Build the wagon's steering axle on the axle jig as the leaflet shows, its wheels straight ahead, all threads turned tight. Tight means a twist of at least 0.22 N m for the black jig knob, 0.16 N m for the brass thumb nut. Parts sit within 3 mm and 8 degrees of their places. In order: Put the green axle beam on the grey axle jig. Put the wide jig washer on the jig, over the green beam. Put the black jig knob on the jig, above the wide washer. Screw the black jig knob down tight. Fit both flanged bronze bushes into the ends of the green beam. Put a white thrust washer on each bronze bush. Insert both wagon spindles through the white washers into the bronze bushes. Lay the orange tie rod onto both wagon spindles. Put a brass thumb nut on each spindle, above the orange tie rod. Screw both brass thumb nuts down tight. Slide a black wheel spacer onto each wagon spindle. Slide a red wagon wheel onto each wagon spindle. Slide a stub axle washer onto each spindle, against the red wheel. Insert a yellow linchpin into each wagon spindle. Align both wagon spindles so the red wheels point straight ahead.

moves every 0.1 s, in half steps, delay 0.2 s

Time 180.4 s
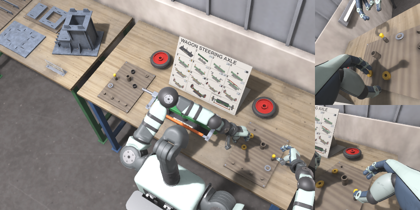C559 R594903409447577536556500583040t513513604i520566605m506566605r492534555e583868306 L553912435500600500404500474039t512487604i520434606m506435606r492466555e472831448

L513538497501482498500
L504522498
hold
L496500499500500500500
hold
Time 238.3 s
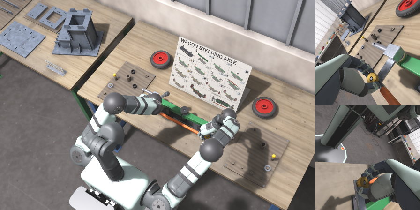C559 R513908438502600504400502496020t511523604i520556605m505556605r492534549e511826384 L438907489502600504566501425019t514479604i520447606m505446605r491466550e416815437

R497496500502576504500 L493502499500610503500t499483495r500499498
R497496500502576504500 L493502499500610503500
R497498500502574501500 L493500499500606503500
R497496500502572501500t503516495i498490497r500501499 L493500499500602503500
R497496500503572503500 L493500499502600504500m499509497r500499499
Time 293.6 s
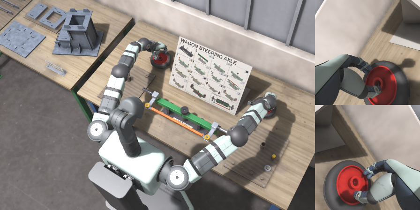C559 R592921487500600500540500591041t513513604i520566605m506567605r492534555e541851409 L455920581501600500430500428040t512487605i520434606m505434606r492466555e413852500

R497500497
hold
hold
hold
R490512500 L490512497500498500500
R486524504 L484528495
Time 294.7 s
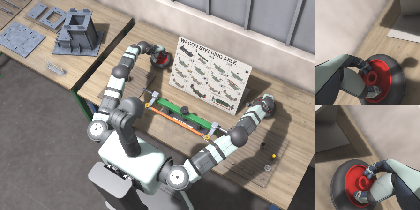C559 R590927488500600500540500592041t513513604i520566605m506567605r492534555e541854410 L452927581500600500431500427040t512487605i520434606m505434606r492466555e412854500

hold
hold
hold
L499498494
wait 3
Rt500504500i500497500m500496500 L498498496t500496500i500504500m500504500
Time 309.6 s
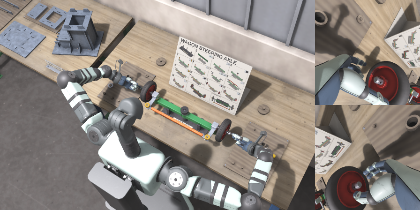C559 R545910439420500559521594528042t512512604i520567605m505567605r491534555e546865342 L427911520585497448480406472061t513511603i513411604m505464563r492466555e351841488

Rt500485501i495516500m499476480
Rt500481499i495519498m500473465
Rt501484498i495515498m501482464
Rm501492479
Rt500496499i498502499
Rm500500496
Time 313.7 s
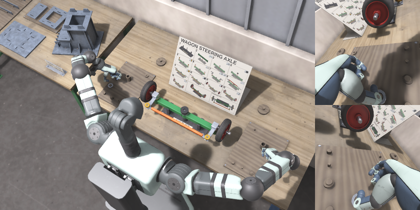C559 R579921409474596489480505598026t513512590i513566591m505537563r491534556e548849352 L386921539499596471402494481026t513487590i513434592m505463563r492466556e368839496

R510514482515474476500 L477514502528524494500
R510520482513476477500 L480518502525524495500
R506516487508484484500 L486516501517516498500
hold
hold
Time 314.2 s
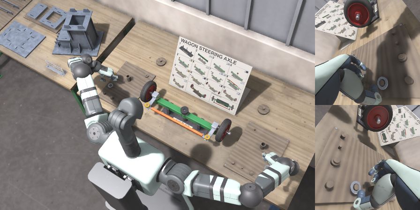C559 R583925404498600499458500591026t513512590i513566591m505537563r491534556e546850346 L380924541500600497400500504026t513487590i513434592m505463563r492466556e369840497

L498500499500500500500
R498500499
R497514500502500501500 L498518496500500497500
R499532502505500504500 L497542495499500494500
R499542502 L497554495498500493500
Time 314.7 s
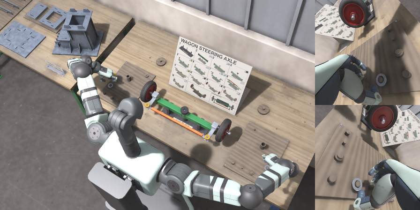C559 R584926404501600500456500590026t513512590i513566591m505537563r491534556e546851346 L380926542500600501400499507026t513487590i513434592m505463563r492466556e369841497

R497536500 L498546496
R498522499 L500528497
L500510497
hold
hold
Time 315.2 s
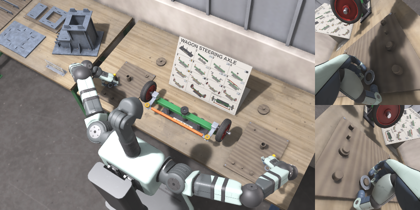C559 R584935405499600502455498590026t513512590i513566591m505537563r491534556e547854348 L380936541503600499400503507026t513487590i513434592m505463563r492466556e367849499

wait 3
L501498498
hold
hold
Ri500499500 Li500501500
Rt501504500i501496500 Lt500496500i500504500
Ri501495500 Li500505500
Rt501504500i501495500 Lt500496500i500505500
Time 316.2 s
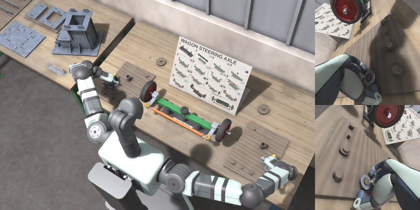C559 R584935405499600502455498589026t513512590i513566591m505537563r491534556e547855348 L380936541503600500400503507026t513487590i513434592m505463563r492466556e367849499

Rt500503500i500495500 Li500505500
Rt500502500i500495500 Li500505500
Ri500495500 Lt501498500i501505500
Rt501502500i501495500 Lt501497500i501505500
Rt501503500i500501500 Lt500500499i500501499
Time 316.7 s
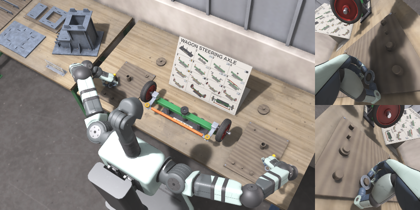C559 R584935405499600502455498589018t513517591i514559591m505537563r491534556e547855348 L380936541503600500400503507018t513483591i514441592m505463563r492466556e367849499

Rt500502499i500498499m500500499r500500499 Lt499497499i500503498m500500498r500500498
Rt500504499i501496498m500500497r500500497 Lt500496499i501504498m500500497
R498500499502500501500i501494498 Lr500500497
Rt500504499i501494498m500500497 Lt500495499i501506499m500500497
Rt500504499i501494498m500500497r500500498 Lm500500497r500500498
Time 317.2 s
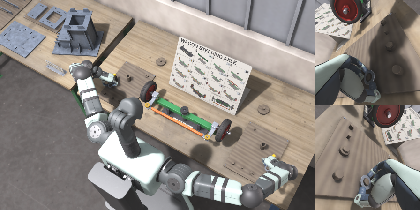C559 R584935405499600502455498589016t514519590i514558591m505537562r491534555e547855348 L380936541503600500400503507015t514481590i514443591m505463561r492466554e367849499

Rr500500498 Lr500500498
Rm500500497r500500498 Li501506498m500500497r500500498
R497496497r500500498 L500498500
R497494497 L500494500m500500497r500500498
R498490499m500500498r500500498 L498492499
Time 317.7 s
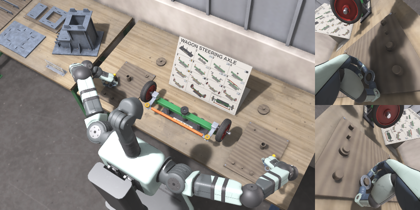C559 R584935405498600502455497589014t514520591i515557591m505537557r491534551e548855348 L380936541503600500400503507014t514480591i514443592m505463557r492466551e367849499

R498488499 L500488497
R498484499m500500498r500501498 L500484497m500499498r500499498
R498480499 L498478499
R497462497499502502500 L500462497500498500500
R496440502499504504500m500501499r500501499 L503442497496494499500
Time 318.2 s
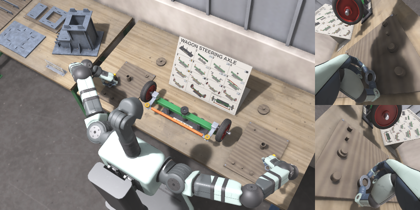C559 R584932405498600502456497590014t514520591i515556591m505537555r491534549e547854347 L380934541503600500400503507014t514480591i515444592m505463554r492466549e367848499

R491438508496510512500 L509438495487488500500r500499499
R484454513491518521500 L518454491477482500500
R482470519489524527500 L525472492472476500500
R481484520489526530500 L525484492469474500500
R481492520490526528500 L524490489469476500500
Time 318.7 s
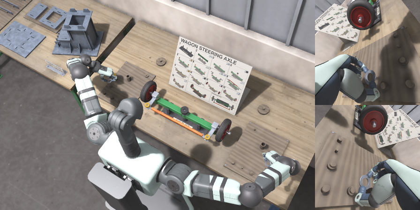C559 R582921406490600499463497593014t514520591i515556591m505538553r491536547e546849347 L382922540504600491400504499014t514480591i515444592m505462553r492464547e367840496

R480494518490524528500 L524492489472476500500
R480494518490524528500 L524494489472476500500
R480494518490524528500 L524496489470474499500
R482494519490526528500 L524496489470474499500
R480494518490526528500 L524496489470476499500
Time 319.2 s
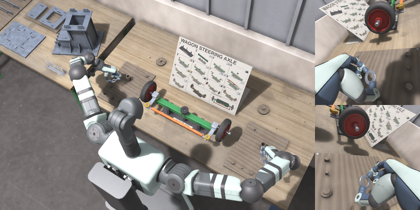C559 R576918412464593494485500599014t514520591i515556591m505538553r491536547e548849351 L389919537509593466403500476014t514480591i515444592m505462553r492464547e365840495

R480494518490524528500 L524494489472476500500
R479494516490524528500 L523496488472474500500
R482496516490526528500 L523494488470474499500
R480496515490526528500 L523494488470476499500
R479496516490524528500 L524494489472476500500
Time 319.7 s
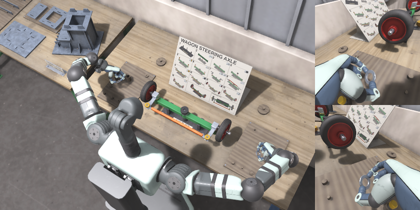C559 R570916417441580496506509599014t514520591i515556591m505538553r491536547e548852352 L396917534520581445411491455014t514480591i515444592m505462553r492464547e362842495

R479494516490524528500 L523496488472474500500
R480496518490526528500 L523496488470474499500
R480494518490526528500 L523496488470476499500
R479494516490524528500 L523496488472476500500
R477496515490524528500 L523496488472474500500
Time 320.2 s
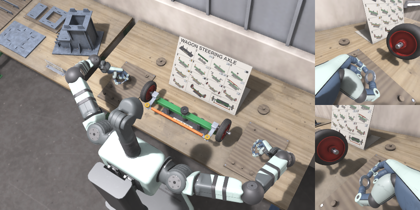C559 R565915422422563505525523594014t514520591i515556591m505538553r491536547e549856350 L403916531535563431423478441014t514480591i515444592m505462553r492464547e360843494

R479496516490526528500 L523496488470474499500
R480496515490526528500 L523496485470476499500
R477496515490524528500 L523496485470476499500
R477496515490524528500 L523496485472474500500
R477494515489526527500 L521496486472474500500
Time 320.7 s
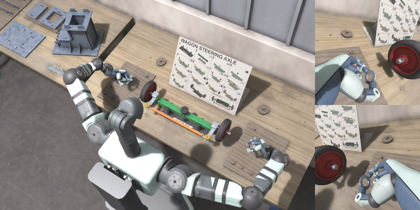C559 R559913427411542519537539584014t514520591i515556591m505538553r491536547e548861346 L410914528551543425436461434014t514480591i515444592m505462553r492464547e357843493

R477494515490526528500 L523496485472476500500
R477496515490524528500 L523494485470476499500
R477496515489524530500 L523496485470474499500
R476494517490526528500t499504497i500495499m500500499 L523496485470474499500
R477494515490526528500 L523496485472476500500e485500490
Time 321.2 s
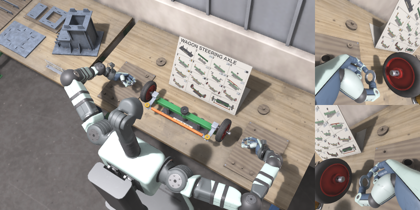C559 R554912432409522535542557571014t514520591i515556591m505538553r491536547e546865341 L417913524568522430451443434014t514480591i515444592m505462553r492464547e354843491

R477496515490526528500 L523494485470476502500
R477496515490524528500 L523494485472476500500
R481496510494518521500 L516496487480482499500t501496498i500505498
R492496504497508510500 L505498494490492500500
hold
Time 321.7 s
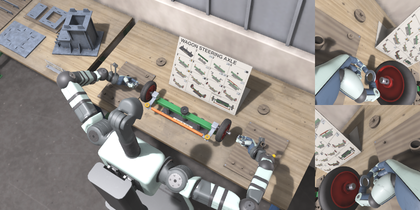C559 R548911438416504554539574555014t514521590i514557592m505538552r491536547e544869337 L424911521582504443464426443014t514480591i515444592m505462553r492464547e350842488

L500500500
R498500499
hold
R490500502500498500500 L505500491500504497500
R481500508500496500500 L514502486497510495500
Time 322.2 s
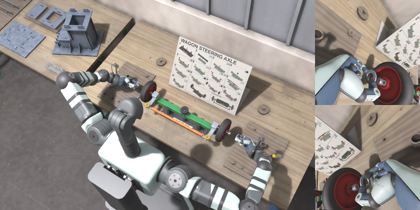C559 R547910438418501557537577552014t514521590i514557592m505538552r491536547e544869336 L426911521584502446466423445014t515480591i514444592m505462553r492464547e350842488

R474502510498494499500 L521504484495514493500
R473502511498494499500 L521504484494514492500
R474502513500494500500 L522504482495514493500
R474502513 L521502481497510495500
R474500513 L521502481497506497500
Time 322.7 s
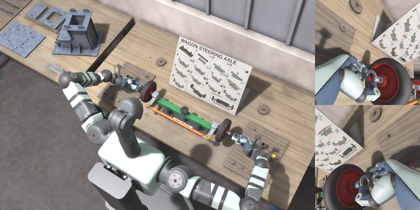C559 R543911441416502554536577553014t514521590i514557592m505538552r491536547e544868338 L429912518579496439458424451014t515480591i514444592m505462553r492464547e352846491

R476498511 L522500479498502499500
R474500513 L522500482
R479500514 L521502484
R484498510 L516502487
R489500504500498500500t500502500
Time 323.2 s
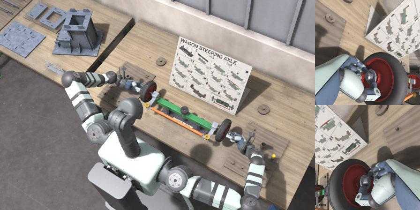C559 R536911444415502552535577554014t514521590i514557592m505538552r491536547e546867340 L435912514576493435454424454014t515480591i514444591m505462553r492464547e354847493

Lt498498500
Rt500501499i501495499m500500502 Lm500500501r500500501
hold
R496500502 Lm500500502
R499500502t499502499i501494498m500500501 L505504494
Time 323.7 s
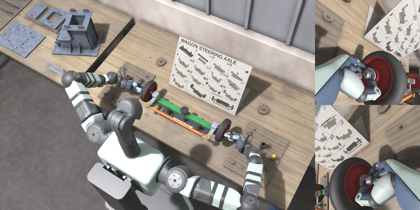C559 R535911445415502552535577554014t514521590i514558592m505538552r491536547e546866341 L436912513576493435454424454012t516479589i515447591m505462553r492464547e355847493

R500500500 L501502498
L500502500
hold
hold
Rt499502499i500496499 Lt498499501i500501499r500501501
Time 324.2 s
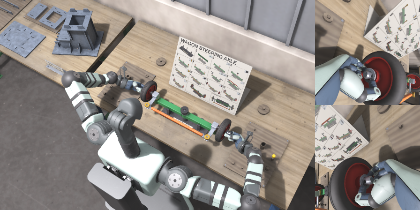C559 R535912445415502552535577554014t514521590i515557591m505538553r491536547e546866341 L435912513576493435454424454012t516479589i515447591m505462555r492464548e355847493

Rt500501500i500499500 Lt498502501i500497500m500501503r500501503
Rt500499500i500501500 Lt497507502i499490500m500500505r500501504
Lt498509501i498487500m500500505r500501505
Rt500498500i500501500 Lt498509501m500500505r500501505
Rt500498500i500501500 Li499494500
Rt500495500i500504500 Lt500502500
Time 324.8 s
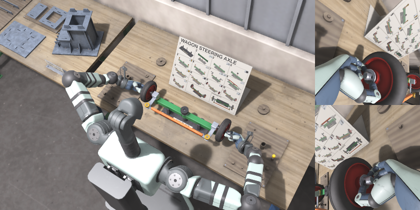C559 R535912445415502552534577554016t514520590i514558592m505538553r491536547e546866341 L436912513576493435454424455021t513484591i514438591m505463559r492465552e355847493

Rt498492501i499508500m500500502r500499503
Ri499508500m500499507r500499504 Lm500500501
Rt498496500m500499506r500499504
Rt500499500m500499509r500499505 Lm500501501
Rm500500508r500499504
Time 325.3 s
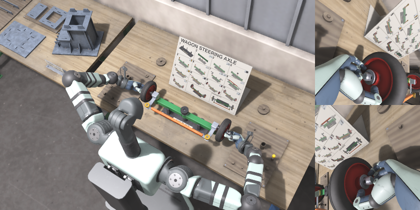C559 R535912445415502552535577554026t513512591i514565592m505538555r491535549e546867341 L436912513576493435454424454029t513489591i513433591m505463562r492466555e355847493

R498498499m500500507 L497500500
R501498498m500501505r500500502 L496500502
R504498495 L493498502
R508498494 L489498504m500500499
R512498489 L485498506
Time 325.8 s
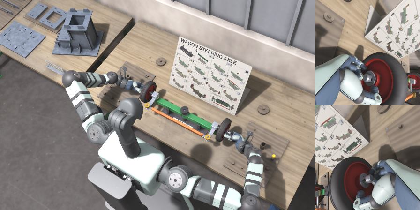C559 R535912445415502552535577554028t513511591i513568592m505537565r491534555e546867341 L435912513576493435454424454028t513489591i513433591m505464563r492466555e355847493

R516498487m500501500 L481498510
R518498484m500499497 L479498514
R522498482m500499496 L476498514
R524500481 L476498514
R522500482 L476496514
